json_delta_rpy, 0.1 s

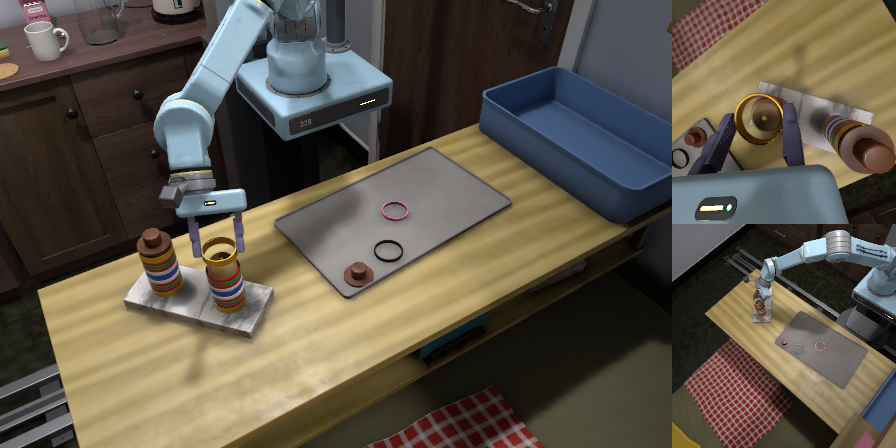R 599 -453 152, 58 -24 -78, -37 -93 0, 54. Base. Camera 1245 -585 775, -64 37 -68, 51 86 -2

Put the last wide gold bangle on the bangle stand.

{"arm": {"position": {"x": -0.9, "y": 0.0, "z": -3.1}, "grip": 0.69}}
